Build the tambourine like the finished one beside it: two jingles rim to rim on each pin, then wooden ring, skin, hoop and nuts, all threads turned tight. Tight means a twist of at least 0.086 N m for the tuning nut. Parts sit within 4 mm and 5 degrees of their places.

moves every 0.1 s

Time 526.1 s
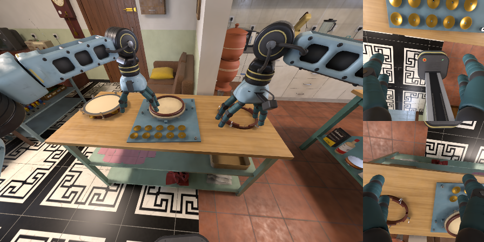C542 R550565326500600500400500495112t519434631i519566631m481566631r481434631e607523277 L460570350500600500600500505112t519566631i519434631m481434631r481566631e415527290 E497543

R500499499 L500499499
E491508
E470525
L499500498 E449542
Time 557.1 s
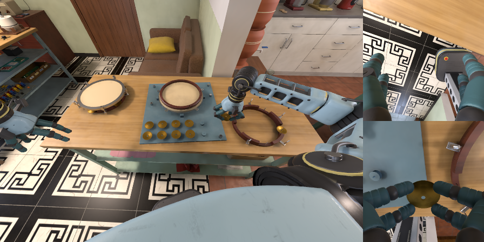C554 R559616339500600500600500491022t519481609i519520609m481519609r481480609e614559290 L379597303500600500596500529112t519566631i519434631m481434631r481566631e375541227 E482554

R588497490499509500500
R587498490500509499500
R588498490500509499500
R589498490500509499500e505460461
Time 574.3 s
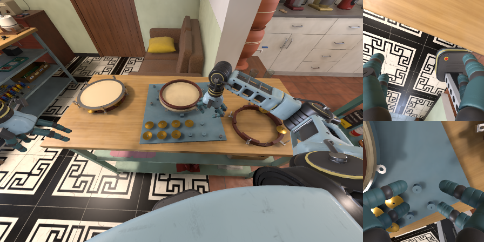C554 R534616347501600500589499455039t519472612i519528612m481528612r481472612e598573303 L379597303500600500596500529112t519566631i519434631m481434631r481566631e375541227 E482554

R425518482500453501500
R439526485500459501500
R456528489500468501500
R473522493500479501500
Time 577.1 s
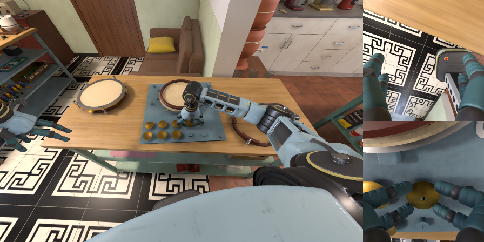C554 R513633342500600500600500503024t519480609i519520609m481520609r481479610e582581309 L379597303500600500596500529112t519566631i519434631m481434631r481566631e375541226 E482554

Rt500501499i500499499m500499499r500502499
Rt500503499i500496498m500496498r500505498
R502500499t500504497i500494497m500493496r500507496
R503492500500502500500
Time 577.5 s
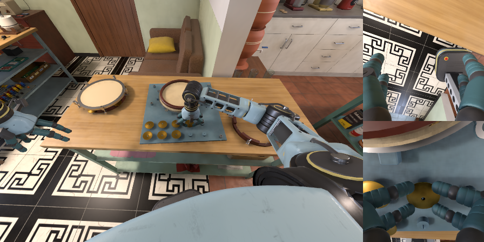C554 R513632342500600500600500503019t519482609i519517609m481520609r481480610e582581309 L379597303500600500596500529112t519566631i519434631m481434631r481566631e375541226 E482554

R507481501500505500500
R518466502500515500500i500497498
R531456505500525500500
R548460509500535500500t500503499m500494497
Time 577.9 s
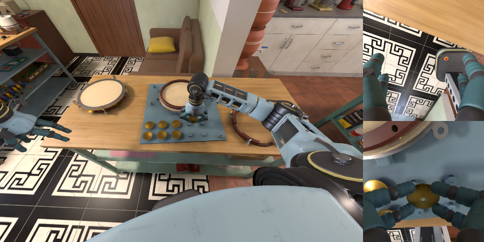C554 R519622343500600500599500485018t519483608i519516608m481520610r481479610e586578309 L379597303500600500596500529112t519566631i519434631m481434631r481566631e375541226 E482554

R563469513500542500500m500493496
R576482516500546500500
R584491517500547500500
R587496518500548500500
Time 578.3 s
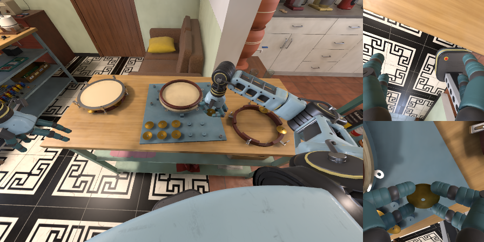C554 R543616348500600500579501439018t519483608i519517608m481520610r481479610e600572302 L379597303500600500596500529112t519566631i519434631m481434631r481566631e375541226 E482554

R588498518500548499500
R587499518500548499500
R587499518500547499500
R588499518500547499500
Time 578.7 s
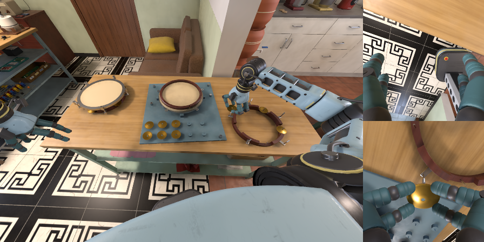C554 R571616354500600500537500407018t519483608i519517608m481520610r481479610e612562291 L379597303500600500596500529112t519566631i519434631m481434631r481566631e375541227 E482554

R588498518500547499500
R588498518500548499500
R587500518501548499500
R584507517501548499500
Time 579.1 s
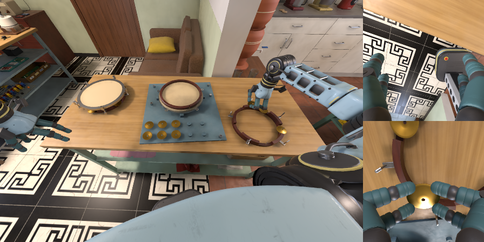C554 R599616360500600500483500401017t519483608i519517608m481520610r481479610e617556286 L379597303500600500596500529112t519566631i519434631m481434631r481566631e375541227 E482554

R578516516501546499500
R564525512500541499500
R548530508500534499500
R528524504500522499500
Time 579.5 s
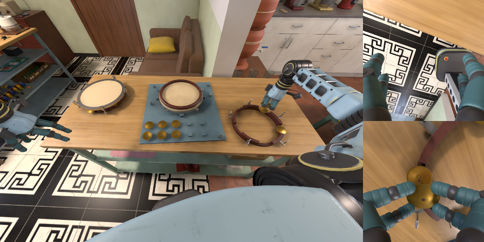C554 R620623364499600500442499418017t519483608i519517608m481520610r481479610e615559288 L379597303500600500596500529112t519566631i519434631m481434631r481566631e375541226 E482554

R514514501
R504506500
R500502499500501499500
hold
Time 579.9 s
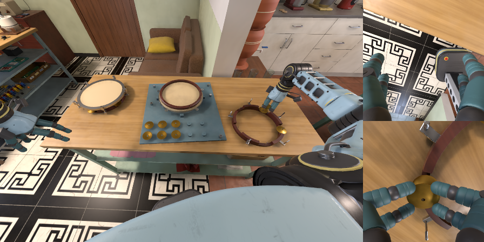C554 R622626364500600500437500422017t519483608i519517608m481520610r481479610e614561289 L379597303500600500596500529112t519566631i519434631m481434631r481566631e375541227 E482554

hold
R499503498
R498506498
R498510497
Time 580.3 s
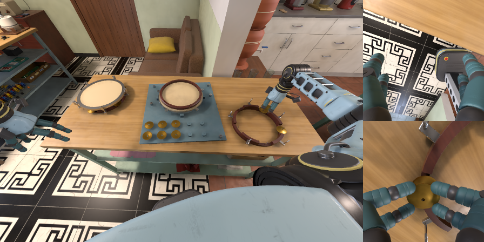C554 R622627364500600500437500422017t519483608i519517608m481520610r481479610e614561289 L379597303500600500596500529112t519566631i519434631m481434631r481566631e375541227 E482554

R499512497
R499512498
R500511499
R500507499
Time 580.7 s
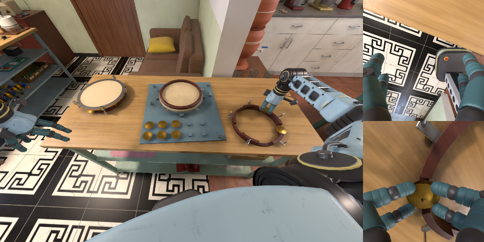C554 R621631364500600499437500422017t519483608i519517608m481520610r481479610e614562289 L379597303500600500596500529112t519566631i519434631m481434631r481566631e375541227 E482554

hold
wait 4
R499500499
hold
R498499498
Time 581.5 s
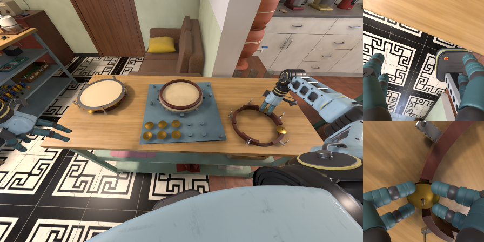C554 R621632364500600499437500422017t519483608i519517608m481520610r481479610e613563289 L379597303500600500596500529112t519566631i519434631m481434631r481566631e375541227 E482554

R499499498
hold
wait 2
Rt500499500i500500501m500497498r500504497
Rt500494503i500506503m500503501r500498501
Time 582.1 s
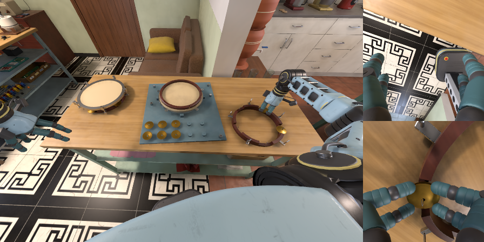C554 R621632364500600499437500422018t519482608i519517608m481520610r481479610e614562289 L379597303500600500596500529112t519566631i519434631m481434631r481566631e375541227 E482554

Rt500490504i500511504m500507502r500493502
Rt500490504i500512504m500508502r500492502
Ri500508502
Ri500503501r500497501
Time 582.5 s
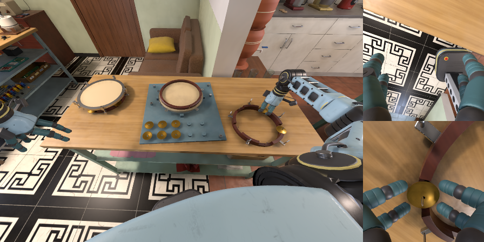C554 R621632364500600499437500422040t519472613i519528612m481528612r481472612e614562289 L379597303500600500596500529112t519566631i519434631m481434631r481566631e375541227 E482554

Rr500499500
R500498499t500500499
R500492499
R499485499
R494473497500496500500
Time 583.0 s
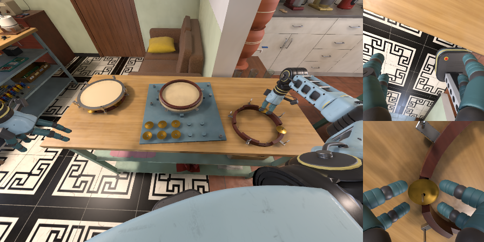C554 R621630364500600500437500422039t519473612i519528612m481528612r481472612e614562289 L379597303500600500596500529112t519566631i519434631m481434631r481566631e375541226 E482554

R486463495500490500500
R470461490500480500500
R454465484500471500500
R437477478500464500500
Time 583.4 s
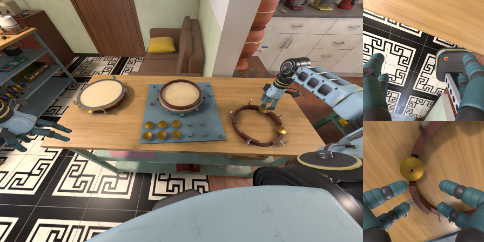C554 R611618361501600500456501410039t519473612i519528612m481528612r481472612e617556286 L379597303500600500596500529112t519566631i519434631m481434631r481566631e375541227 E482554

R425487473500461501500
R418496471499459501500
R415499470499458501500
R414500470499458501500
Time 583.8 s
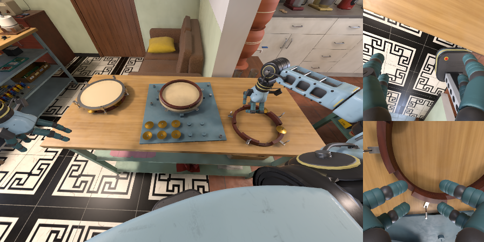C554 R585616353501600500500500400039t519473612i519528612m481528612r481472612e618553284 L379597303500600500596500529112t519566631i519434631m481434631r481566631e375541227 E482554

R414500470499458501500
R414499471500458501500
R414499471500458501500
R414499471500458501500
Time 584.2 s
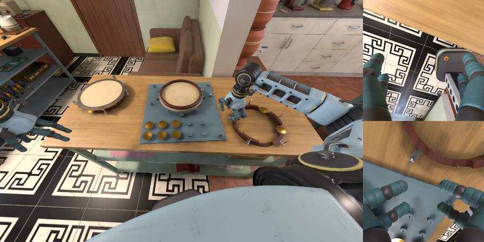C554 R557616344501600501546500411039t519473612i519528612m481528612r481472612e614562290 L379597303500600500596500529112t519566631i519434631m481434631r481566631e375541227 E482554

R415500471500458501500
R415499472500458501500
R415499472500458501500
R414499471500458501500e441520538
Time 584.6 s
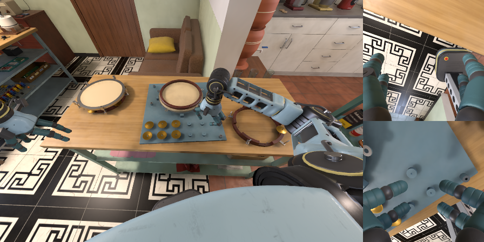C554 R533616337501600501578500437039t519473612i519528612m481528612r481472612e600574301 L379597303500600500596500529112t519566631i519434631m481434631r481566631e375541227 E482554

R416500471500458501500e440507538
R420507473500459501500e440500534
R427516475499460501500
R442524480499465501500
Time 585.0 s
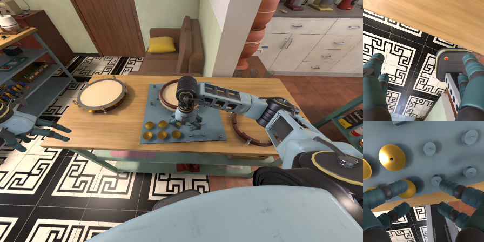C554 R504619328501600500599499484039t519473612i519528612m481528612r481472612e580577313 L379597303500600500596500529112t519566631i519434631m481434631r481566631e375541226 E482554

R458527484500472501500
R476521491500483501500
hold
R498505498
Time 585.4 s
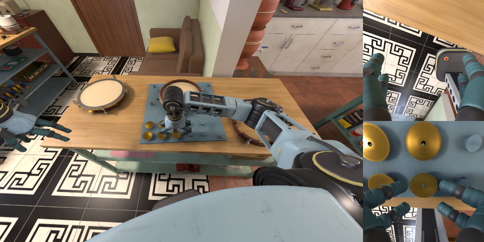C554 R495625325501600500600499504039t519473612i519528612m481528612r481472612e571579314 L379597303500600500596500529112t519566631i519434631m481434631r481566631e375541226 E482554

hold
R501500499500500501500
hold
R501503500
R502509500
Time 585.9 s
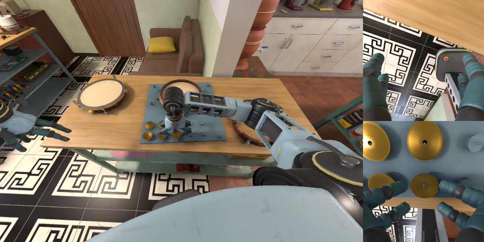C554 R495625325500600500600500504039t519473612i519528612m481528612r481472612e571579314 L379597303500600500596500529112t519566631i519434631m481434631r481566631e375541226 E482554

R503514500
R503517500
R503515500
hold
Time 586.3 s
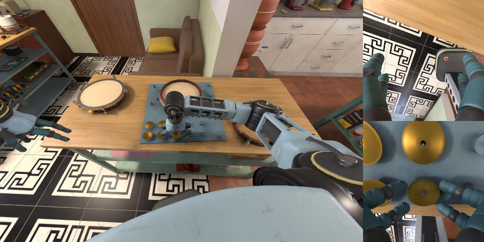C554 R496631325500600500600500504039t519473612i519528612m481528612r481472612e571581313 L379597303500600500596500529112t519566631i519434631m481434631r481566631e375541226 E482554

R502504500
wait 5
R502500500
hold
hold
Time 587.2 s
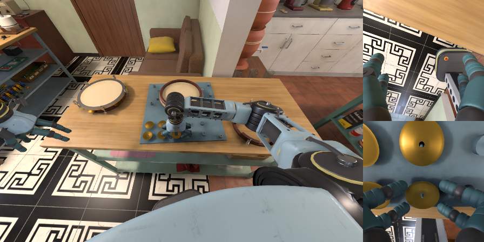C554 R496632325500600500600500504039t519473612i519528612m481528612r481472612e572581313 L379597303500600500596500529112t519566631i519434631m481434631r481566631e375541226 E482554

hold
Rt500504497i500497497m500497497r500503497
Rt500510497i500491497m500491497r500509497
Rt500510498i500491497m500490498r500510498
Rt500511500i500491499m500490499r500510499
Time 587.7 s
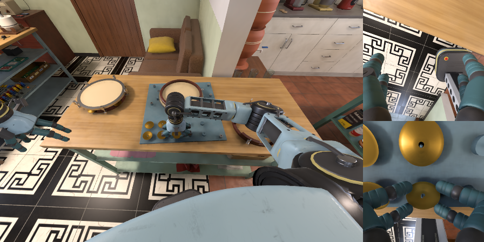C554 R496632325500600500600500504025t518480609i519522610m481521610r481478610e572581313 L379597303500600500596500529112t519566631i519434631m481434631r481566631e375541226 E482554

Rt500499500i500494499m500499499r500500499
Ri500495499
Ri500494499m500501499
Ri500494500
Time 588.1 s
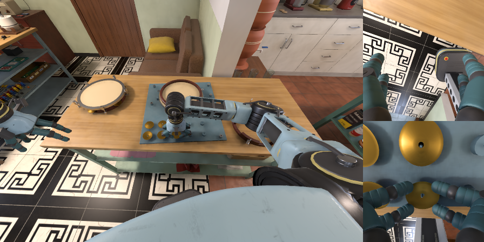C554 R496631325500600500600500504021t518480609i519517610m481520609r481478609e572581313 L379597303500600500596500529112t519566631i519434631m481434631r481566631e375541227 E482554

Rt500502499i500499498m500499499r500502499
Rt500504498i500497497m500496498r500505498
R501499499t500505498i500495496m500494497r500507497
R503492499
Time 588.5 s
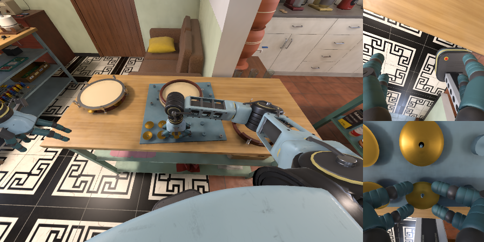C554 R496631325500600500600500504021t518480609i519518609m481519608r481478609e572581313 L379597303500600500596500529112t519566631i519434631m481434631r481566631e375541227 E482554

R507482499500503501500
R517468498500510501500
R530459496500518500500
R548462494500525500500
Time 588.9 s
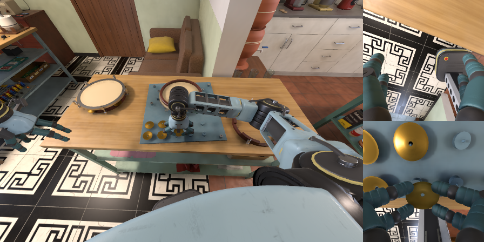C554 R500623325499600500600501495021t518480609i519518609m481519608r481479609e576578313 L379597303500600500596500529112t519566631i519434631m481434631r481566631e375541226 E482554

R565471494500530499500
R577483498500533499500
R585492503499535499500
R588497509499535499500
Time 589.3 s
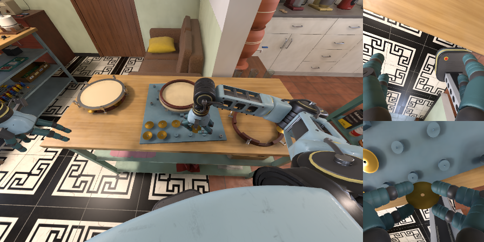C554 R522616324499600501592502461021t518480609i519518609m481519608r481479609e597572305 L379597303500600500596500529112t519566631i519434631m481434631r481566631e375541226 E482554

R589499514499535499500
R590500513500535499500
R590499509500535499500
R589499499500535499500
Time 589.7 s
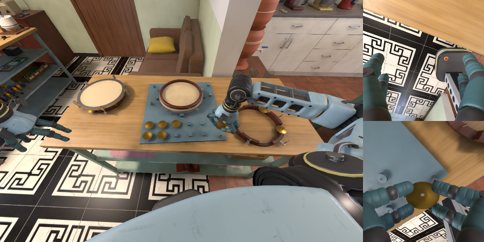C554 R551616328499600500570501429021t518480609i519518609m481519608r481479609e616556287 L379597303500600500596500529112t519566631i519434631m481434631r481566631e375541227 E482554

R587498490500535499500
R584498478500535499500e513431434
R580499468500535499500e503437434
R576505464500535499500e496447440
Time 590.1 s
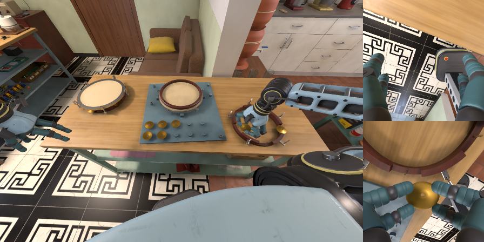C554 R575616324499600501542501409021t518480609i519518609m481519609r481479609e622533266 L379597303500600500596500529112t519566631i519434631m481434631r481566631e375541227 E482554

R571512464500534499500e493461449
R561521472500530499500e494477468
R548525482500525499500e497490486
R530520490500516499500
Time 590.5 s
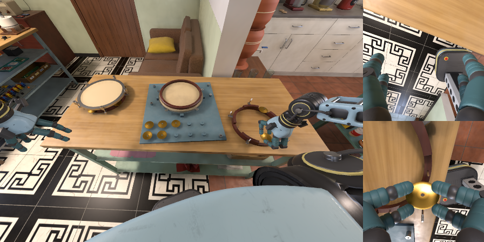C554 R598622313500600501503501400021t518480609i519518609m481519609r481479609e620524253 L379597304500600500596500529112t519566631i519434631m481434631r481566631e375541227 E482554

hold
hold
R502501498
hold
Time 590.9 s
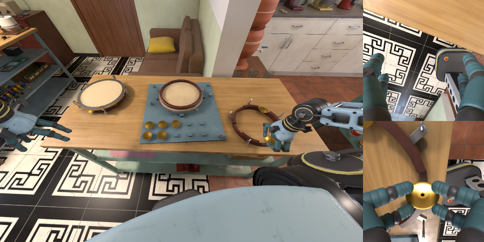C554 R602625312500600501496501400021t518480609i519518609m481519609r481479609e620523253 L379597303500600500596500529112t519566631i519434631m481434631r481566631e375541227 E482554

R500500499
hold
hold
R499500499
hold
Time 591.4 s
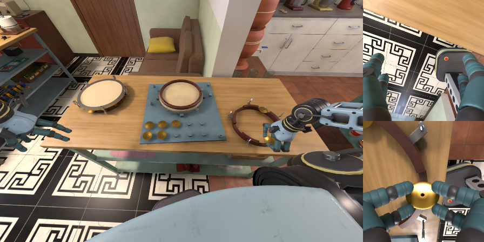C554 R602625312501600501496501400021t518480609i519518609m481519609r481479609e620523253 L379597303500600500596500529112t519566631i519434631m481434631r481566631e375541227 E482554

R499500499
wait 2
R499503499
R499506498
R499512498
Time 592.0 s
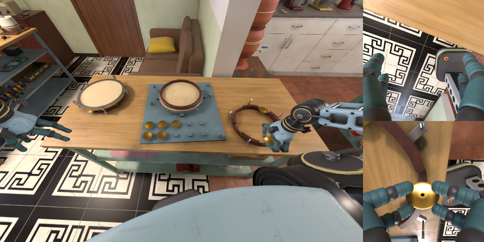C554 R602626312501600501496501400021t518480609i519518609m481519609r481479609e620524254 L379597303500600500596500529112t519566631i519434631m481434631r481566631e375541227 E482554

R500516498
R500518499
R500516499
R500511499
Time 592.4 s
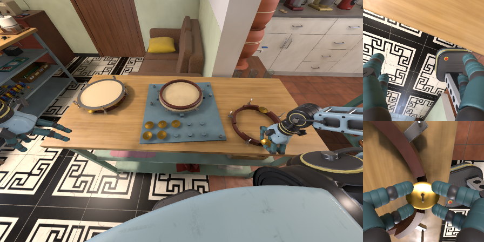C554 R602631312501600501496501400021t518480609i519518609m481519609r481479609e621526257 L379597303500600500596500529112t519566631i519434631m481434631r481566631e375541227 E482554

hold
hold
hold
hold
Rt500503498i500495497m500496498r500505498
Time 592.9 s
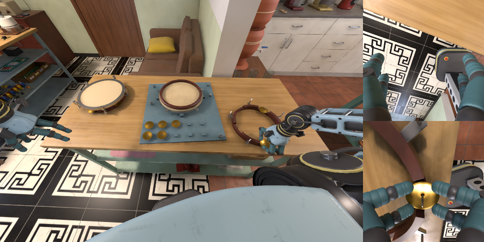C554 R602633311501600501496501400021t518480609i519518609m481519609r481479609e621526258 L379597303500600500596500529112t519566631i519434631m481434631r481566631e375541227 E482554

Rt500498501i500501500m500501501r500500501
Rt500494502i500508502m500506503r500495502
Rt500492503i500510503m500508504r500494503
Ri500510502r500494502
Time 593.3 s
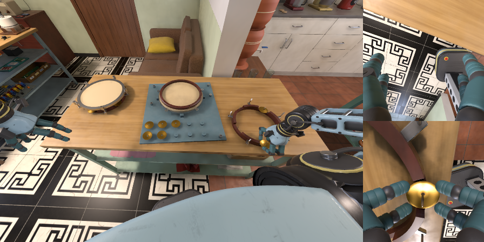C554 R602633311501600501496501400034t518474611i519524611m481525612r481475611e621526258 L379597303500600500596500529112t519566631i519434631m481434631r481566631e375541227 E482554

Ri500505501m500504501
Rm500502500
hold
R500497499
R500492499
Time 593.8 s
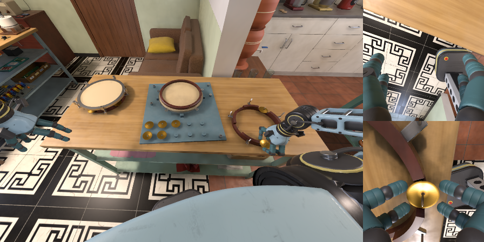C554 R602633311501600501496501400039t518472612i519528612m481528612r481473612e621526257 L379597303500600500596500529112t519566631i519434631m481434631r481566631e375541227 E482554

R498482500500499500500
R494470501500496500500
R484462505500490500500
R470459512500482500500
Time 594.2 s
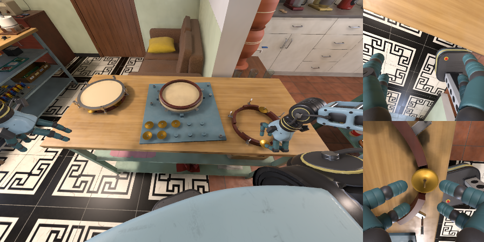C554 R599623313501600501502501400039t518472612i519528612m481528612r481473612e620523254 L379597303500600500596500529112t519566631i519434631m481434631r481566631e375541227 E482554

R454466521499475501500
R440478530499470501500
R429489534499467501500
R422496533500465500500
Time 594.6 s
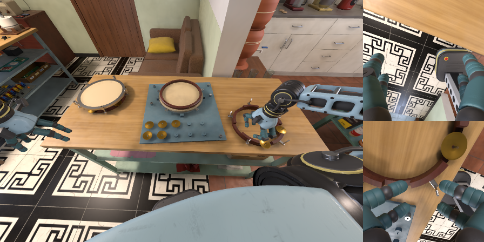C554 R580616322500600500535500406039t518472612i519528612m481528612r481473612e622530263 L379597304500600500596500529112t519566631i519434631m481434631r481566631e375541227 E482554

R417498526500465501500
R414499516501465501500
R412499509501466501500e469574565
R412499506501466501500e455570564
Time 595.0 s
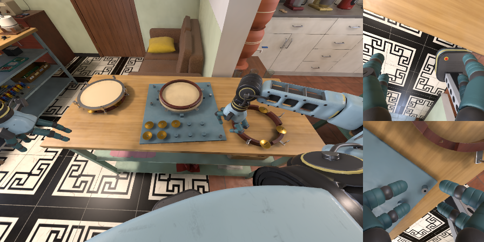C554 R552616328500600500568500427039t518472612i519528612m481528612r481473612e618553284 L379597303500600500596500529112t519566631i519434631m481434631r481566631e375541227 E482554

R412499509501466501500
R412499514500466501500
R412499517500466501500
R412500519500465500500
